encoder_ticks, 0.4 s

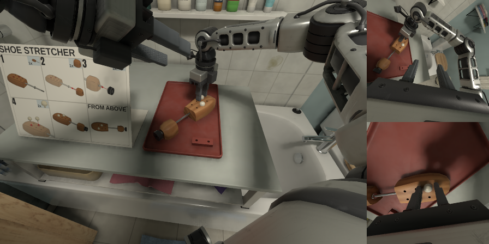R joints 101 45 -116 75 -77 75 2, 530 -317 62, 0 0 -100, 41 -91 0, 31. L joints 117 26 -93 114 -75 31 -129, 354 -128 324, 13 -84 -52, -74 -44 52, 47. Torso joints 372. Base. Head -26 46. Camera 112 -35 426, 62 -30 -72, -43 -90 0
3200,2564,729,2896,1170,2901,2066,31,3381,2343,994,3350,1193,2398,575,47,372,0,0,2048,1756,2574

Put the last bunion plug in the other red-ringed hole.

3246,2573,720,2911,1187,2931,2066,31,3382,2343,994,3350,1193,2397,576,47,372,0,0,2048,1758,2574
